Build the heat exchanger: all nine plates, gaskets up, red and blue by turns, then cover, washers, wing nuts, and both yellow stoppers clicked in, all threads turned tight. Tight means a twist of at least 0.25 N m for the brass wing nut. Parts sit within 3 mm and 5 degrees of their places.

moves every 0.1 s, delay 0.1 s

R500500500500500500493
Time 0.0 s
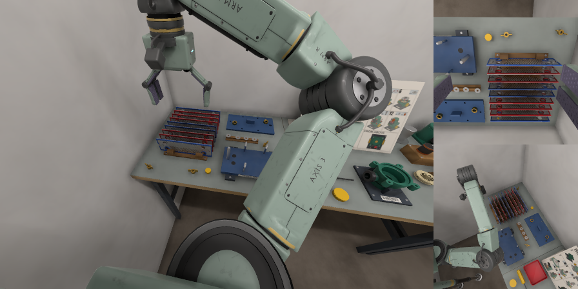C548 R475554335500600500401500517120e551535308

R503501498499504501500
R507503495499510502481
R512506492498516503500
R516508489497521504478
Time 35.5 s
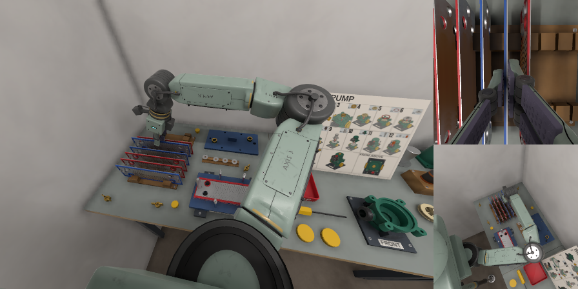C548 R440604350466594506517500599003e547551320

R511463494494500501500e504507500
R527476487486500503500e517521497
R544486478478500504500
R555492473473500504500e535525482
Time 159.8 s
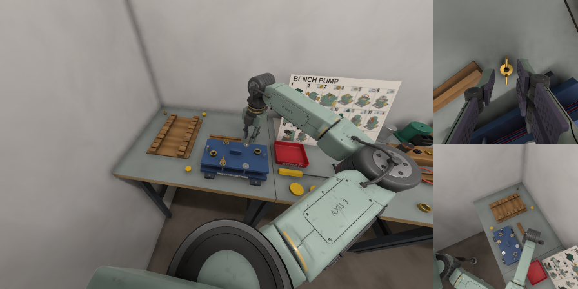C548 R536623369500600500570500429028e580569291

R499516500
R500510500
hold
hold
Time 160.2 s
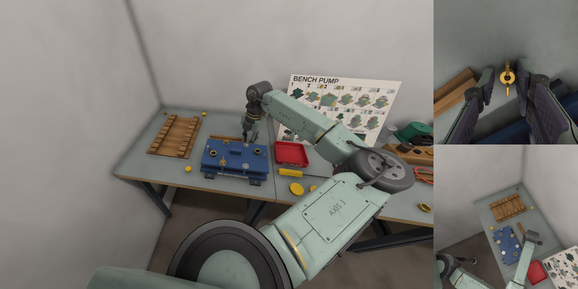C548 R536627369500600500570500429028e580572291

R500499500501500500480
hold
hold
hold
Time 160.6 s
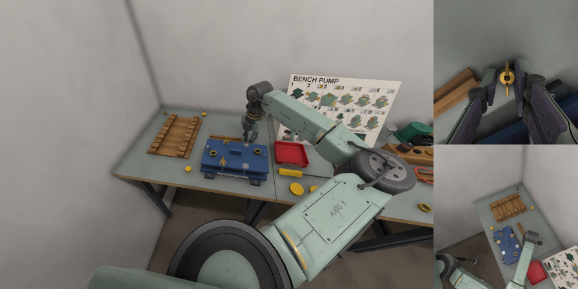C548 R536627369500600501570500429016e580572290

hold
hold
hold
hold
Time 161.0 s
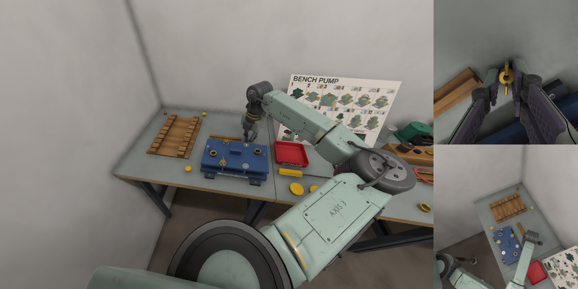C548 R536627369500600501570500429015e580572290

R500492500
R500482500
R500468499500499500500
R499458498500497500500
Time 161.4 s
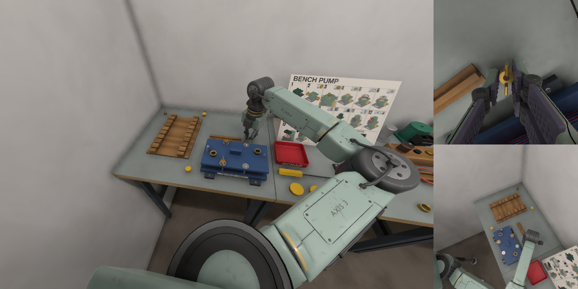C548 R536619369500600501570501429015e580568290

R499450494499492499500
R497450489499485499500e495465493
R495463481500472500500e500474486
R493477473500460501500
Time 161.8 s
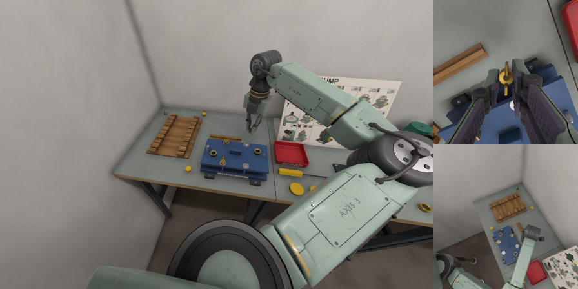C548 R534599364501600501585500448015e579555287

R492489467499453500500e508493478
R491496464499449500500e508494477
R491498463499448500500e509497475
R491499463499448500500e509500476
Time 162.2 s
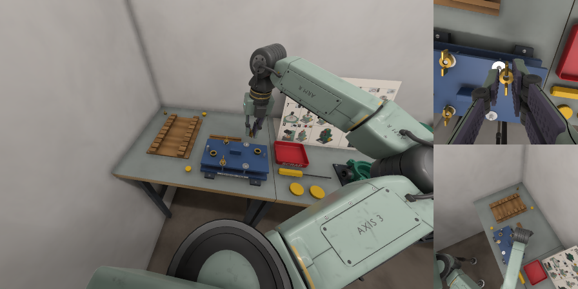C548 R531596351501600501599499510015e581554280

R491499463499448500500e508504479
R491499464499449501500e506501478
R492499466499450500500e505499478
R492499469499456500500e504497480
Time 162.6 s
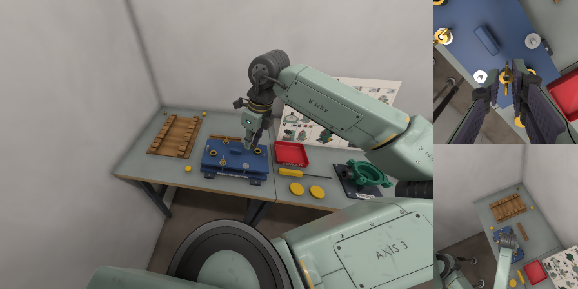C548 R527595334500600501557499582015e585553267

R494500477499467500500e503501487
R497500487499479500500e503505494
R499500494499490501500
hold
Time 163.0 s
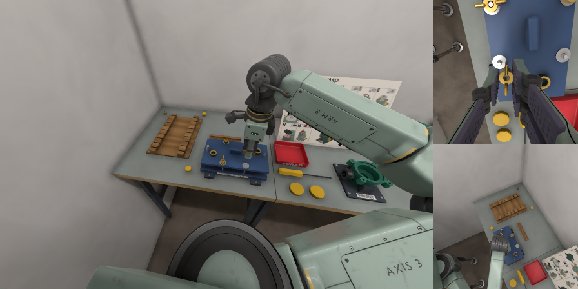C548 R525595327500600501526499597015e586554263

R500500500500500500500
hold
R500501499
R499507497
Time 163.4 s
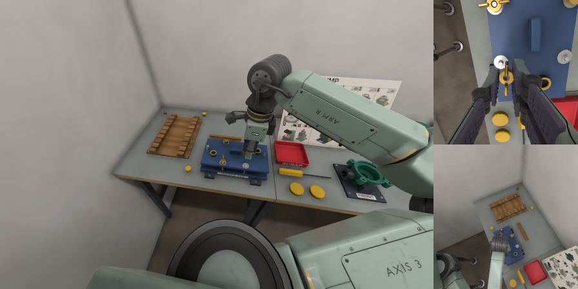C548 R525595326500600500525500597015e586555263

R498514495
R498521495
R499523496
R500518498
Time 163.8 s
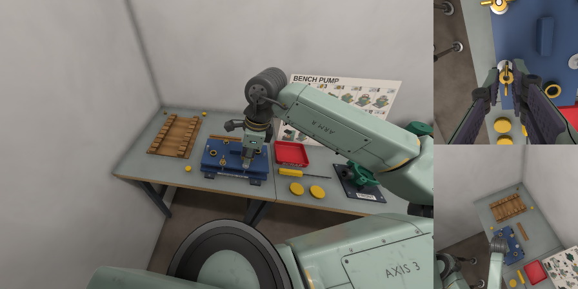C548 R524603324500600500525500597015e587558262

R500510500
R500504500
R500502500500503500500
R500502500500522500500
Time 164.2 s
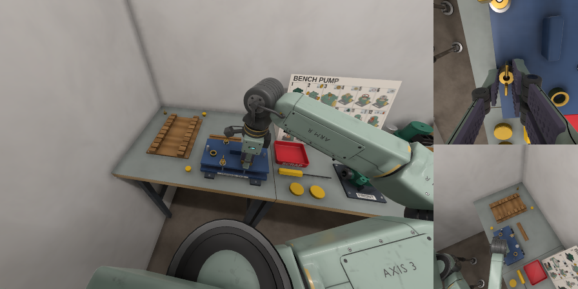C548 R524606324500600500527500596015e588560262

R500502500500542500500
R500502500500551500500
R500502500500553500500
R500502500500554500500e495484495
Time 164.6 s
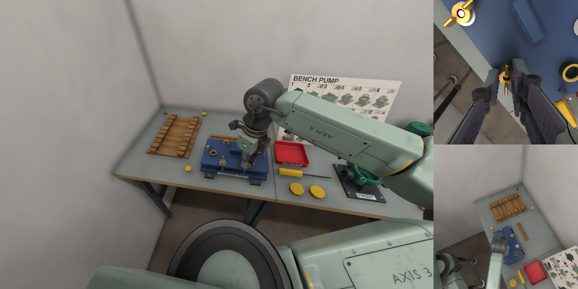C548 R524606325500600500575500566015e586553259

R500502500500554500500e497491498
R500502500500553500500e498497501
R500502500500553500500e499498500
R500502500500554500500e500503503
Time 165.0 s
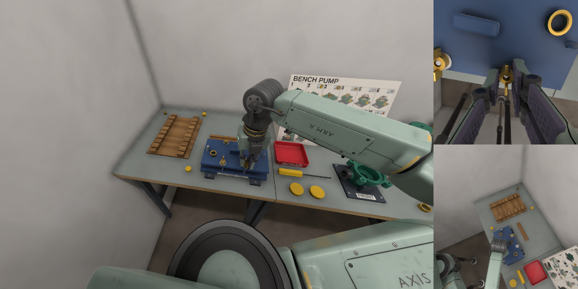C548 R524606325500600500600500494015e585548258

R500502500500554500500e500502502
R500502500500553500500e501503502
R500502500500553500500e499498501
R500502500500553500500e499499501
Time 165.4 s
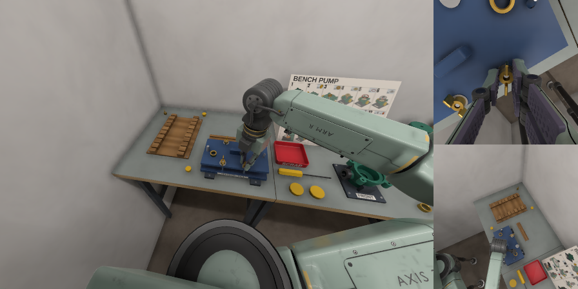C548 R524606325500600500558500418015e585549258

R500502500500553500500e500503502
R500502500500553500500e500501500
R499502500500549500510
R499502500500531500509
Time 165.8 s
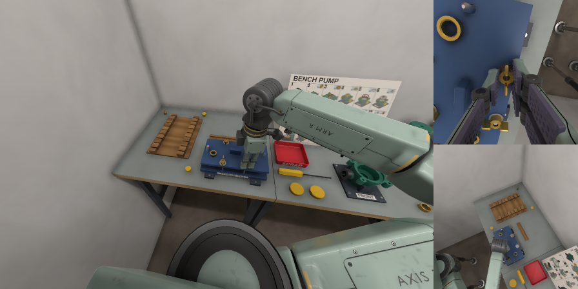C548 R524606325500600500486500401017e584546258

R500501500500512500500
hold
R500498500
R500492500
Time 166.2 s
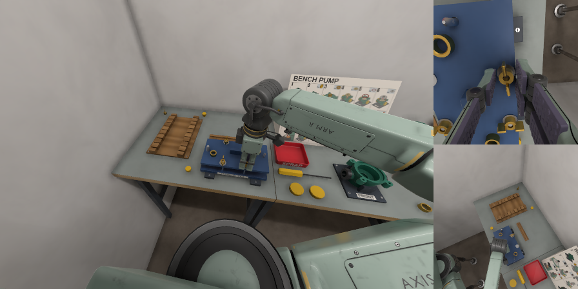C548 R524606325500600500475500403024e584545257

R500486499500500500486
R499487494
R497491490500500500479e501500493
R497497487
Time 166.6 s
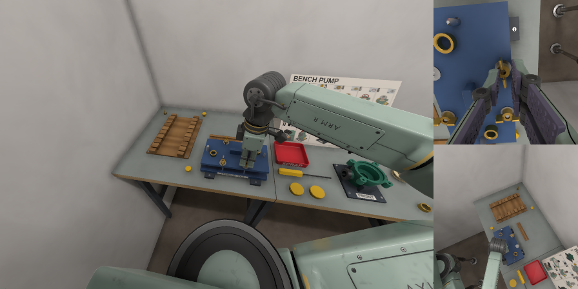C548 R524601322500600500475500403006e583543255

R497501488
R498502492
hold
hold
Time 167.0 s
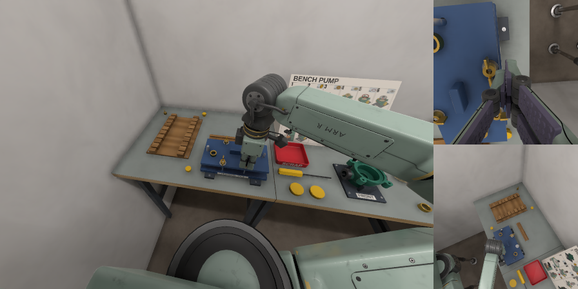C548 R523602319500600500475500403000e584544252

hold
R500505500
R498509500
R490507505
R483503511
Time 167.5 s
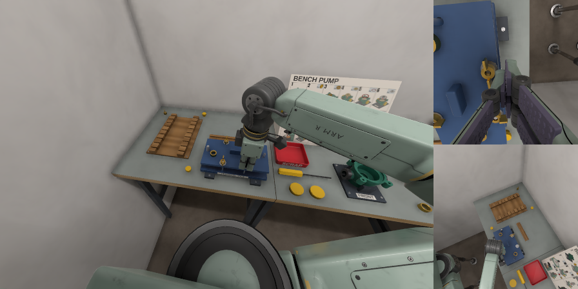C548 R523604319500600500475500403000e584544253

R483501515
R488500517e496498523
R496499518e501510521
R503500518e505519518
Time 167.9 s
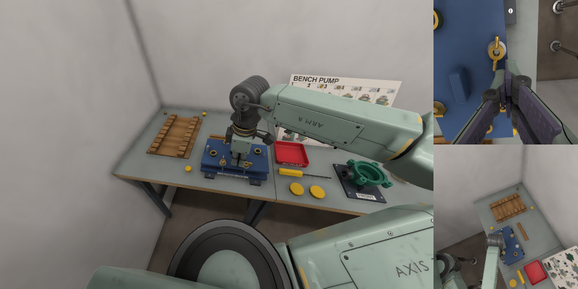C548 R516604325501600500475500403000e581542263

R511500515e506516507
R518500512
R523500505
R526501499
